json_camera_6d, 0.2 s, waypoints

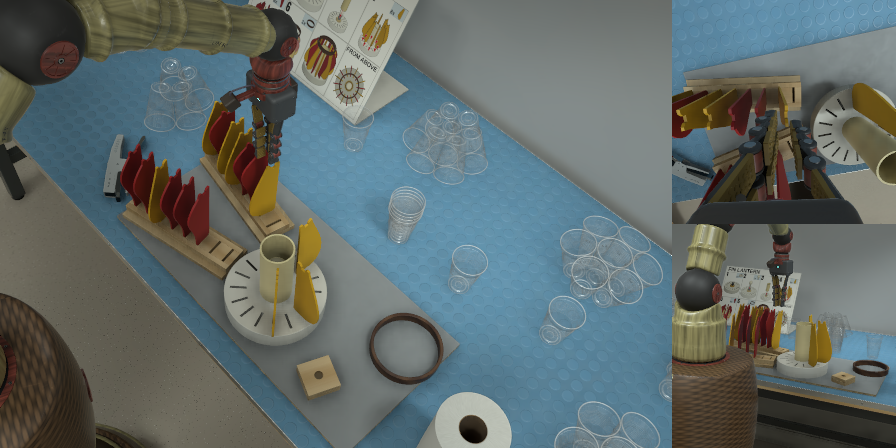R -128 -141 1339, -9 59 80, 57 69 -44, 14. Base. Camera 2096, 9 -58 -81
{"arm": {"position": [-0.128, -0.141, 1.339], "rotation": [0.813, -0.422, 0.401, 0.575, 0.691, -0.439], "gripper": 0.014}, "base": [0.000, 0.000, 0.000]}

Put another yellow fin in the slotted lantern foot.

{"arm": {"position": [-0.128, -0.140, 1.342], "rotation": [0.816, -0.422, 0.395, 0.571, 0.696, -0.436], "gripper": 0.014}, "base": [0.000, 0.000, 0.000]}
